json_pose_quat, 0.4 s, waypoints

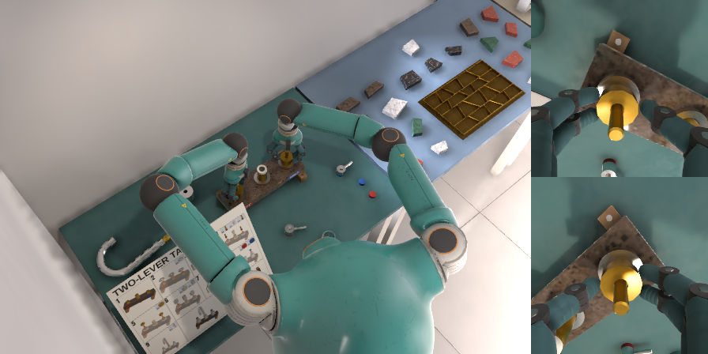R 571 -12 100, 0 0 -100, -25 -97 0, 37, tips 0 -27 144, 12 27 146, -12 27 146. L 496 169 100, 1 1 -100, 73 -69 0, 40, tips 0 30 145, 12 -28 147, -12 -28 146. Base. Camera -348 316 1545, 51 -14 -85, -26 -97 1
{"right": {"position": [0.571, -0.012, 0.100], "rotation": [0.001, 0.992, -0.125, -0.001], "gripper": 0.037, "thumb": [0.000, -0.027, 0.144], "index": [0.012, 0.027, 0.146], "middle": [-0.012, 0.027, 0.146]}, "left": {"position": [0.496, 0.169, 0.100], "rotation": [0.004, -0.918, -0.397, -0.005], "gripper": 0.040, "thumb": [0.000, 0.030, 0.145], "index": [0.012, -0.028, 0.147], "middle": [-0.012, -0.028, 0.146]}, "base": [0.000, 0.000, 0.000]}

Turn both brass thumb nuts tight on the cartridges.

{"right": {"position": [0.569, -0.012, 0.100], "rotation": [0.000, 0.957, 0.292, -0.004], "thumb": [0.000, -0.026, 0.145], "index": [0.012, 0.025, 0.146]}, "left": {"rotation": [0.005, -0.836, -0.549, -0.004], "gripper": 0.041, "thumb": [0.000, 0.029, 0.145], "index": [0.012, -0.027, 0.146]}}
